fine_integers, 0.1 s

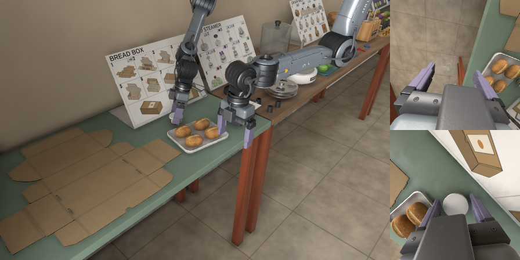R 379 -248 824, 26 -7 -96, -58 -81 -10, 70. L 450 111 940, 0 0 -100, 0 -100 0, 94. Camera 1133 603 1520, -59 -58 -56, -70 71 1
37880,-24774,82387,-29398,9754,-4270,7045,44988,11102,94004,-31414,-3,0,9400

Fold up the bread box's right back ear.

38192,-24641,84368,-29399,9747,-4269,7045,44986,11079,94009,-31416,6,1,9400
